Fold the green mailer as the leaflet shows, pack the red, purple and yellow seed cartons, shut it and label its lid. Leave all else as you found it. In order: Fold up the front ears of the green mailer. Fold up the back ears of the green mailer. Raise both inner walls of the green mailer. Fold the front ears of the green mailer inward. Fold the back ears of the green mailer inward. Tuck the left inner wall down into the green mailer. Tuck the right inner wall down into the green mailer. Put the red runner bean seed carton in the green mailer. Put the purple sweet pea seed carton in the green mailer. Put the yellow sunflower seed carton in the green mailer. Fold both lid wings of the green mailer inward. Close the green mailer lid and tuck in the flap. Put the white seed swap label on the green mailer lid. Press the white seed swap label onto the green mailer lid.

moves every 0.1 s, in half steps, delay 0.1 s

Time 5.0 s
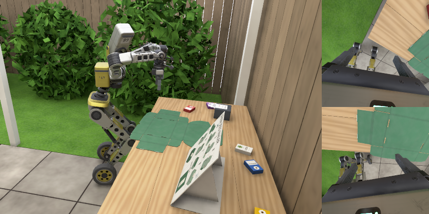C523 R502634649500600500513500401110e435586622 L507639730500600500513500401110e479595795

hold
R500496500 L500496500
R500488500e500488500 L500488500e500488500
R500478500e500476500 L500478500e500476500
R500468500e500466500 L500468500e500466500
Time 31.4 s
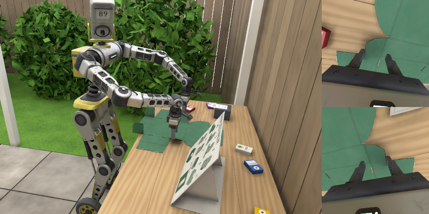C523 R528676556504599515476515404060e458610529 L549676635496599485476485404060e504593690

R492532462529500492500 L510532539470500507500
R497526480523502494500 L505526521475500505500
R501518503518500496500 L499518497485500503500
R506508523510500498500 L493506474490500502500
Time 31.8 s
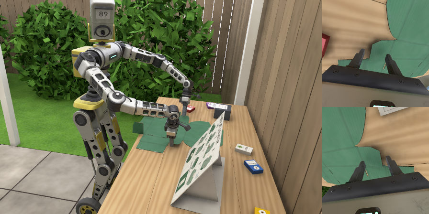C523 R527681551508594532477533409060e453614527 L550681639492594468477467408060e501600696

R510496539505500498500 L490496459495500502500e505498482
R510476539505500498500 L490478461495500502500e509486487
R510460539507500499500 L490460461493500501500
R510452546510500498500 L487452455490500502500
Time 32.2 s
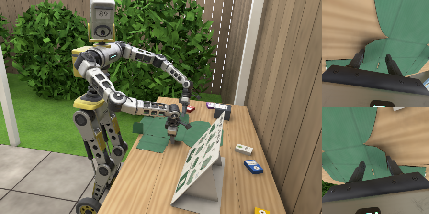C523 R529677559509593536477537410061e454613528 L548677631491593464477463410060e502598694

R513450554513500497500e509486500 L486450448487500503500
R514462556513500497500 L486460444487500504500
R514476556513500496500 L487476442487500504500
R514492556513500496500 L486494444487500504500
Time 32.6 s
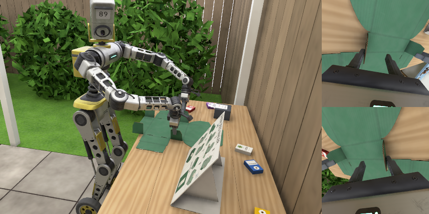C523 R532669571511589545478546414061e456612530 L545668619489589455479454414060e503597693

R513508554513500497500 L485508445487500503500
R513520549513500497500 L487520451487500503500
R511528544511500496500 L488528458490500502500
R507534530508500497500 L493534470493500501500
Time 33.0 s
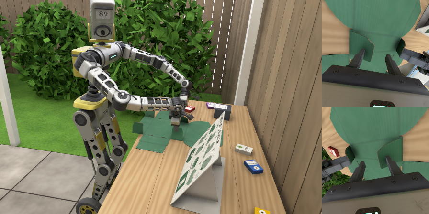C523 R535672582513584552479554418060e459616536 L542672609487584448480446418060e502602687

R503534520505500498500 L497536480495500502500
R502528510504500500500 L498530490495500502500
R502522505504500500500 L498520495
L499510497497500501500
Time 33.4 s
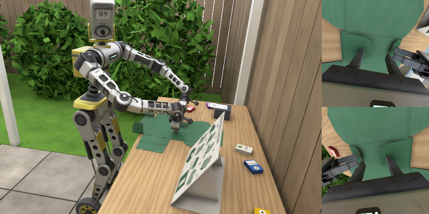C523 R536678585514582555480557420060e459618540 L541678606486582445480443420060e501607683

hold
hold
R499480497495500502500 L501480503505500498500e509474509
R498454490487500503500 L502456510513500497500
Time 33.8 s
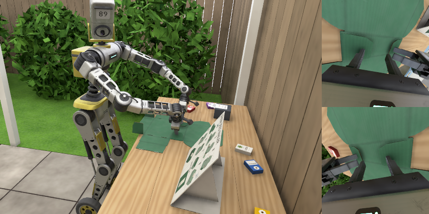C523 R536677585513583554479556420060e459618539 L541677606486583446480444419060e501605683

R494446472479500503500 L509446527521500495500
R487456455472500506500 L509454545529500492500
R486466444469500509500 L514466556533500492500
R486474439466500510500 L516474562533500492500
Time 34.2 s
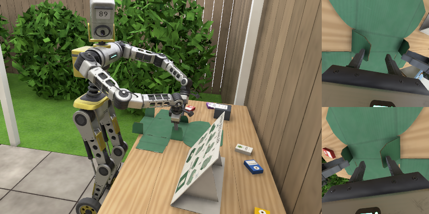C523 R533667576510592537477538410060e460611533 L543667614491593463477462410060e504593687

R487470446469500509500e510460485 L513472554530500493500
R486464457474500507500 L509464545528500494500
R468468457482500504500 L492468552518500496500
R444478451489500504500 L474478570510500498500e492464565
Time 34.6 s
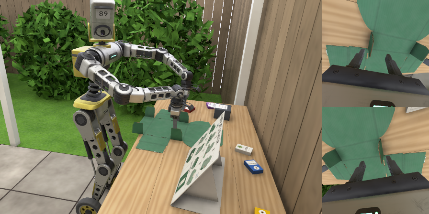C523 R529660565505598518476519405060e459604528 L544660626496598482476481405060e505584691

R423490440494500504500 L461490590507500499500e483468586
R409504431495500502500e423494427 L455502603507502499500
R412532431495500502500 L455530603507502499500
R420556437495498502500 L458556595507500499500
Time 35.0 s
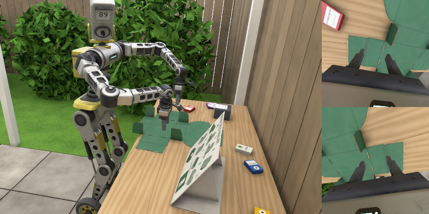C523 R511661551504599513475513404060e444603513 L535661647498599487475487404060e500579710

R429574446494498504500 L462574584506500501500
R441572452494500504500 L470572568505500498500
R456560464 L476560551
R468544475 L484544537
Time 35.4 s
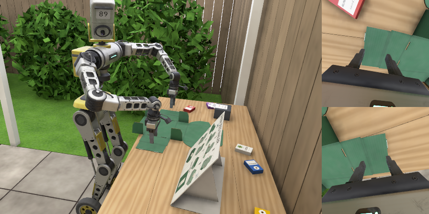C523 R498676540502600509476509403060e432606508 L528676662498600491476491403060e495585719

R484524487 L492524521502500501500
R495508497
R500500500 L500500500
hold
R500502500 L500502500
